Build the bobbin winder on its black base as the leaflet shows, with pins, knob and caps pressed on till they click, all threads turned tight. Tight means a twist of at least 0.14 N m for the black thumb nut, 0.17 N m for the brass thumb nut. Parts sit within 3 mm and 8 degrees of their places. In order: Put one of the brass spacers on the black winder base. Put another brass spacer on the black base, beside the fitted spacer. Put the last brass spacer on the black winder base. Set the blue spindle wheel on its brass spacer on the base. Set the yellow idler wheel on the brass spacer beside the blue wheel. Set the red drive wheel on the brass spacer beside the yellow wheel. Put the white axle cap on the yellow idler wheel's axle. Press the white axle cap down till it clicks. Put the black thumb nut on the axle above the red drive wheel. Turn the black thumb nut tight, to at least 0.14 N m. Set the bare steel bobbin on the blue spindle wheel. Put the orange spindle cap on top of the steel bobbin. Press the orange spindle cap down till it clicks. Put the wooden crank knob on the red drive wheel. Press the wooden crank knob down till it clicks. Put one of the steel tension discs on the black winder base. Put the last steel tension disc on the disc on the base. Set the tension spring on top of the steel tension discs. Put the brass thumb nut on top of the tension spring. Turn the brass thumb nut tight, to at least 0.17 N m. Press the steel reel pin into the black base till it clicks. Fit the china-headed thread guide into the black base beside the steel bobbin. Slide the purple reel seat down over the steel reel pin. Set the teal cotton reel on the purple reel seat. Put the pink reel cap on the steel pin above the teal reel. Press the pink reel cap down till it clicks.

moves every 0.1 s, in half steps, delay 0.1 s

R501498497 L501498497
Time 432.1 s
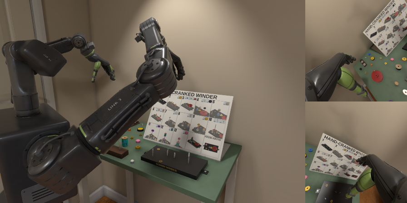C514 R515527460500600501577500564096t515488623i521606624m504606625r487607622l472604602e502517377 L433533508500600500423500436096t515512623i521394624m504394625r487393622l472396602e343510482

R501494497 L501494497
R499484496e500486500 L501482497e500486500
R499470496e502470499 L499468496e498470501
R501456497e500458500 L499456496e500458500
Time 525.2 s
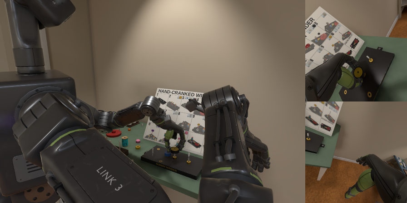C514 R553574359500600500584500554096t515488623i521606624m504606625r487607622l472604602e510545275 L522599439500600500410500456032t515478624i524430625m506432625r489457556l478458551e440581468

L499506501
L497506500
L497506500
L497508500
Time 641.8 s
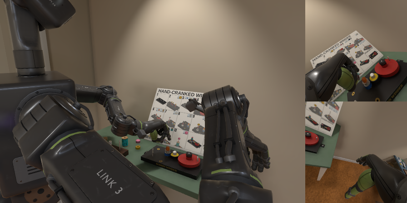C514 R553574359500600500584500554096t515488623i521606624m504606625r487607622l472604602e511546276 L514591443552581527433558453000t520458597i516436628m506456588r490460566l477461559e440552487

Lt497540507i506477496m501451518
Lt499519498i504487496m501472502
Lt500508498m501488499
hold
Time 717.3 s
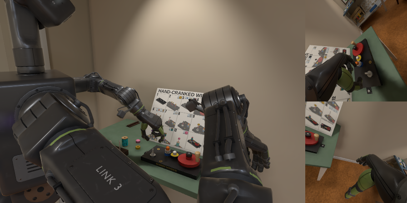C514 R553574359500600500584500554096t515488623i521606624m504606625r487607622l472604602e510545275 L500592444508598520405501532035t518484620i517417623m505452599r490460566l479461559e421537499

Lt498515499i504492499m502465507
Lt499507499i503497500m502483500
hold
Lt499501500
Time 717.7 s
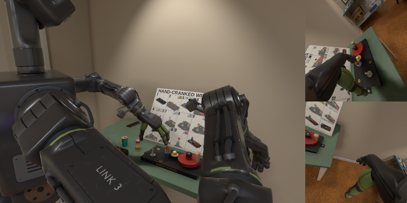C514 R553574359500600500584500554096t515488623i521606624m504606625r487607622l472604602e510545275 L500592444508598520405501532096t516511623i523395624m506397625r490460566l479461559e421537499

Li500502501m500501500
L491504511497496500500t500488501i500512500m500512500
L479512527493488501500e468500509
L469518538490484501500t500486501i500511500m500512500
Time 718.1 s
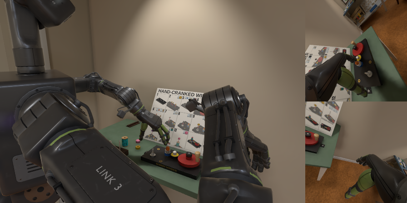C514 R553574359500600500584500554096t515488623i521606624m504606625r487607622l472604602e510545275 L499592445508598520405501531096t515510624i524400626m507398625r490460566l479461559e420537499

L468518542490484501500t499488500i500511500m500512500
L468518542490482501500t499487500i500513500m500512500
L469518541491482502500t500488500i500511500m500512500
L468520539490482504500t500489500i500512500m500512500
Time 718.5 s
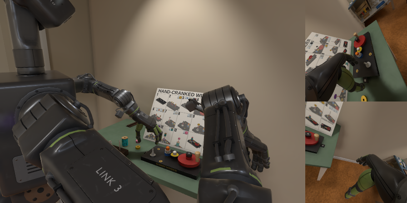C514 R553574359500600500584500554096t515488623i521606624m504606625r487607622l472604602e510546276 L493597453505599513402502518062t515492624i524416626m506414625r490460566l479461559e409539501

L469518541489482502500t500490500i500505500m500510500
L468518542490482501500t500497500i500505500m500505500
L468520542491484502500t500498500m500503500
L469520538491484502500
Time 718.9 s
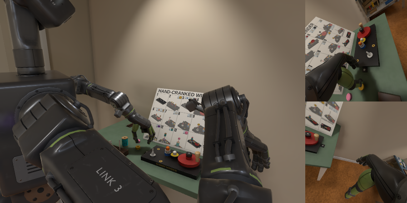C514 R553574359500600500584500554096t515488623i521606624m504606625r487607622l472604602e510546276 L487601462502600506400502505040t515481624i524426626m506427625r490460566l479461559e398541502

L472518535491484502500t501495499i500504499m500504499r500500498l500500499
L479512527494488500500t501500500i500501500m500501500r499500500l500500501
Lt500496499i500502499m500502499r500500499l500500499
Lt500500501i500498500m500499500r500500501l500500501
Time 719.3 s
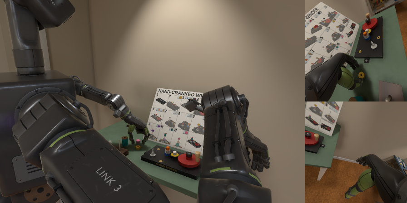C514 R553574359500600500584500554096t515488623i521606624m504606625r487607622l472604602e510546276 L481605469500600500400500494034t515479624i524430625m506429625r490460565l479461559e389541502

Lt500499500i500499500
hold
hold
hold
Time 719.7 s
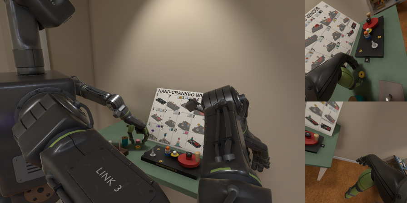C514 R553574359500600500584500554096t515488623i521606624m504606625r487607622l472604602e510546276 L481605469501600500400501494035t515478624i524428625m506429625r490460566l479461560e389541502

L497502500
L497506500
L497510500499500501500
L499510499e504494502
L499508499500500500500e506496500
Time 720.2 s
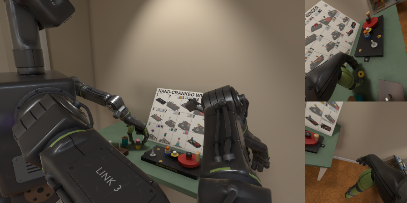C514 R553574359500600500584500554096t515488623i521606624m504606625r487607622l472604602e510546276 L481607469500600500400500494035t515478624i524428625m506429625r490460566l479461560e389542502

L499508499
L497510500
L497508500
L497508500
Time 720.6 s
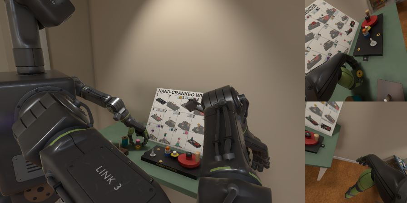C514 R553574359500600500584500554096t515488623i521606624m504606625r487607622l472604602e510545275 L481609469500600500400500494035t515478624i524428625m506429625r490460566l479461560e390542502

L499508499
L499508499
L499508499
L497508500
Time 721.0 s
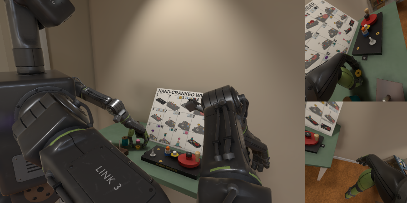C514 R553574359500600500584500554096t515488623i521606624m504606625r487607622l472604602e510545275 L481611469500600500400500494035t515478624i524428625m506429625r490460566l479461560e390543502

L497508500
L497498500
hold
hold
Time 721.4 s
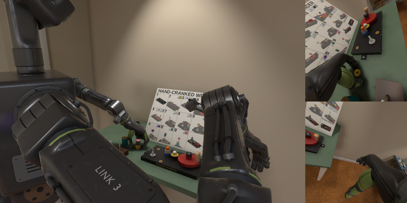C514 R553574359500600500584500554096t515488623i521606624m504606625r487607622l472604602e510545275 L480612469500600500400500494035t515478624i524428625m506429625r490460566l479461560e390543502

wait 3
Lt499501500
L499498501
L499500501t499500500
L499500501t500496500i500504500m500504500
hold
Li500504500m500504500
Lt500496500i500504500m500504500
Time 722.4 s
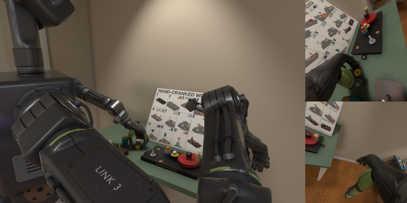C514 R553574359500600500584500554096t515488623i521606624m504606625r487607622l472604602e510545275 L480612469500600500400500494031t515477624i524431625m506431625r490460566l479461560e390543502

Lt500496500i500504500m500504500
Lt500496500i500504500m500504500
Lt500495500i500505500m500504500
Lt500495500i500504500m500504500
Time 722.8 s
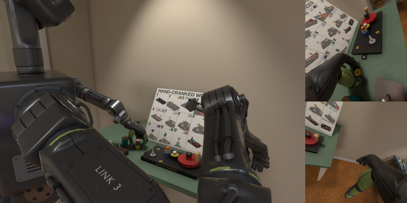C514 R553574359500600500584500554096t515488623i521606624m504606625r487607622l472604602e510545276 L480612469500600500400500494024t515475624i524436625m506436625r490460566l479461560e390543502

Lt500494500i500505500m500504500
L500500500t500499500i499500500m500502500
Lt500494498i499502499m500501499l500500499
L499500501t501489497i499503498m500503498r500500497l500500498
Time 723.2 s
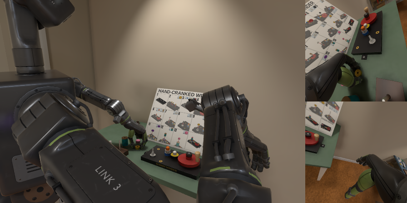C514 R553574359500600500584500554096t515488623i521606624m504606625r487607622l472604602e510545275 L481612469500600500400500494020t515474625i524439626m506439625r490460566l479461560e390543502

L497498500t501486496i499506498m500504498l501500497
Lr500500497
L499498499t500492498i500504499m499503499r500500497l501499497
Lm499504499r500500497
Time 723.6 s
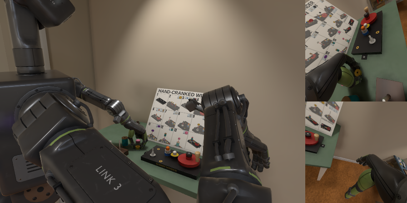C514 R553574359500600500584500554096t515488623i521606624m504606625r487607622l472604602e510545275 L480612469500600500400500494018t515471624i523439625m507439625r490460563l479461557e390543502

Lr500500497l500500498
Li499504499r500500497l500500498
hold
L499490499
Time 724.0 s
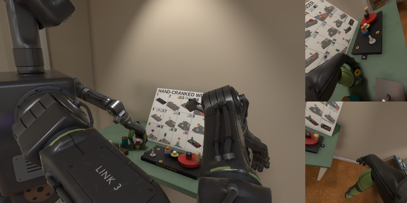C514 R553574359500600500584500554096t515488623i521606624m504606625r487607622l472604602e510545275 L481612469500600500400500494018t515471624i524439625m506439625r490460560l479460554e390543502

L499476499r500499498l500499498
L506468489500490500500
L517470471500476500500
L526474460500468500500m500504498r499499499l500499499
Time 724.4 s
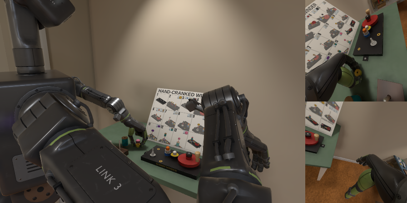C514 R553574359500600500584500554096t515488623i521606624m504606625r487607622l472604602e510545276 L481608469500600500400500491018t515471624i524438625m506439625r490459557l478459552e391542502

L528476459501464501500
L528476459501464501500i499505499m500505498r500498499
L528478459500464500500t501491498i499506498m500505498
L528478459500464500500t501489498e587506484
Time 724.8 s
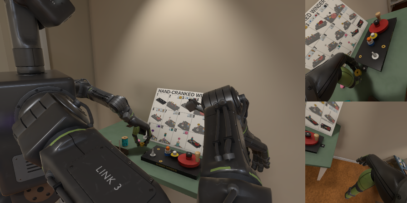C514 R553574359500600500584500554096t515488623i521606624m504606625r487607622l472604602e510545276 L487603460500600500406500466018t515471624i524439625m506439625r490458557l478458551e405546501

L527478458500464500500
L528476459500466500500t501489497
L526476460500466500500t501491498i499504499
L525478462501466501500t501490497i499505499
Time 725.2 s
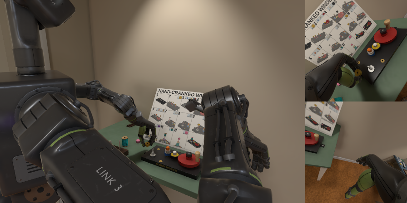C514 R553574359500600500584500554096t515488623i521606624m504606625r487607622l472604602e510546276 L494599451500600499418500442017t515471625i524439625m506439625r490457556l478458551e423547496

L523480463501468501500
L517484474500476500500
hold
hold
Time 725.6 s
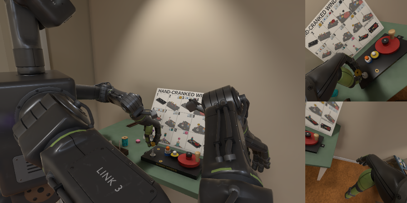C514 R553574359500600500584500554096t515488623i521606624m504606625r487607622l472604602e510546275 L499595443500600500433500425017t515471624i524439626m506439625r490457556l478458551e438549488

L496498501
hold
hold
hold
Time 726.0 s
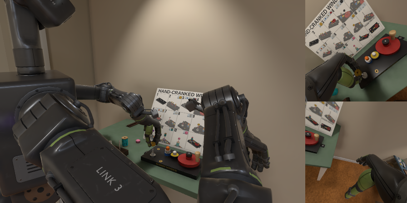C514 R553574359500600500584500554096t515488623i521606624m504606625r487607622l472604602e510546276 L499595443500600500434500425017t515471624i524439626m506439625r490457556l478458551e439549488

hold
L497498500
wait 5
L499500501
L499504501
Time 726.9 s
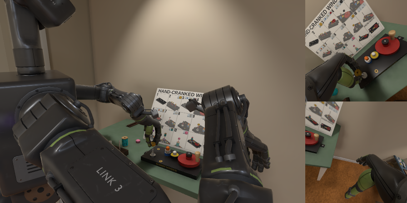C514 R553574359500600500584500554096t515488623i521606624m504606625r487607622l472604602e510546276 L499595443500600500434500425017t515471624i524439626m506439625r490457556l478458551e439549488

L499508501
L496510501
L496510501
L499508501
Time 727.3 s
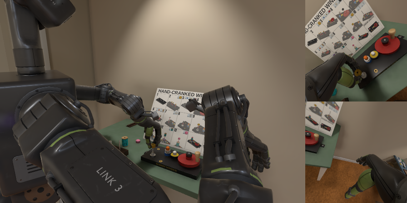C514 R553574359500600500584500554096t515488623i521606624m504606625r487607622l472604602e510546276 L499597443500600500434500425017t515471624i524439626m506439625r490457556l478458551e439550488

L499506501
L497506500
L497506500
L497508500
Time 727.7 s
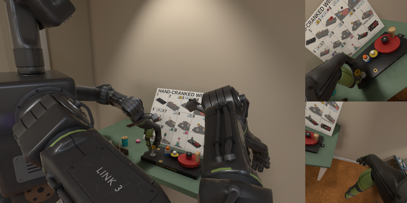C514 R553574359500600500584500554096t515488623i521606624m504606625r487607622l472604602e510546276 L499599443500600500434500425017t515471624i524439626m506439625r490457556l478458551e438551488

L497508500
L497508500
L499510501i499506498
L499510501
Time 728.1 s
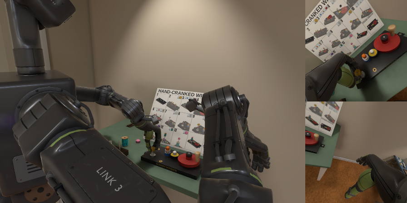C514 R553574359500600500584500554096t515488623i521606624m504606625r487607622l472604602e510546276 L499601443500600500434500425017t515471624i524439626m506439625r490457556l478458551e438552488

L497498500
hold
hold
hold
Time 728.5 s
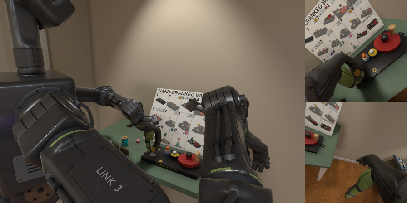C514 R553574359500600500584500554096t515488623i521606624m504606625r487607622l472604602e510546276 L499601443500600500434500425017t514471624i524440625m506439625r490457556l478458551e438553488

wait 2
Lt502491498m500505498
Lt501496499i499502499m500502499
Lt500501500i500499500m500499500
Lt500503500i500497500m500497500
Lt500505500i500496500m500496500
Lm500496500
Lt500501500
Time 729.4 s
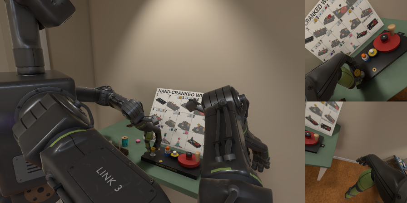C514 R553574359500600500584500554096t515488623i521606624m504606625r487607622l472604602e510546275 L499601443500600500434500425025t515475624i524436625m506435625r490457556l478458551e438553488

Li500497500m500497500r500501502l501502502
Li500497500r500502506l501502506
L478498506r500501504l500501504
L453498510r500501503l500501503
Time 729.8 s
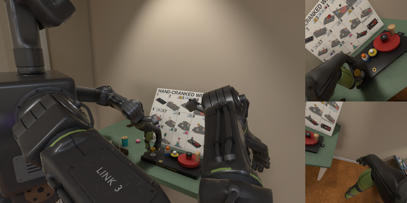C514 R553574359500600500584500554096t515488623i521606624m504606625r487607622l472604602e510546276 L499601443500600500434500425028t515475624i524432625m506432625r490459560l479460555e438553488

L469500498r500500502l500500502
L508500479
L536500460r500500502
L540500446i500506499r500500502l500500502
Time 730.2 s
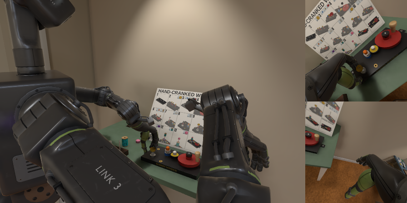C514 R553574360500600500584500554096t515488623i521606624m504606625r487607622l472604602e510546276 L496601442500600500434500424031t515475624i524427626m506432625r490459563l478461557e436554488

L538498474i500507499m501502500e534494478
L536498522i500502500m501508499r500500502
L513498547i500499500
L479498540m500501500
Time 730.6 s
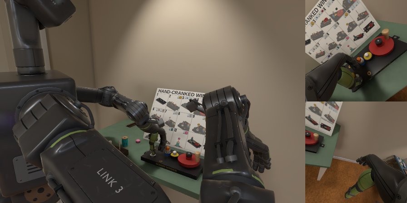C514 R553574359500600500584500554096t515488623i521606624m504606625r487607622l472604602e510545275 L504602441499600500434500425028t515475624i524433625m506432625r491459565l478461559e443553484

L464498535m500499500
L466498543m500499500
L462498523t495494499
L454498485t496492499
